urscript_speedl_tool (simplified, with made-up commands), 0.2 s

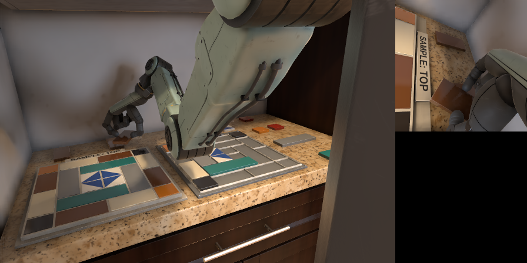R -262 304 849, -5 100 -1, -99 -4 13, 25, tips 23 25 130, 22 85 131, 8 53 77, -14 52 69. Base. Camera 341, -1 32 95, 100 3 0

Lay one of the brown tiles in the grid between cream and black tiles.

speedl(in_tool([-0.052, -0.214, -0.007, -0.07, -0.03, 0.67]), a=5)
rq_move(233)
set_thumb([0.000, 0.000, 0.000])
set_index([0.000, 0.000, 0.000])
set_middle([0.000, 0.005, -0.004])
set_ring([0.000, 0.001, -0.007])
set_base([0.000, 0.000, 0.00])
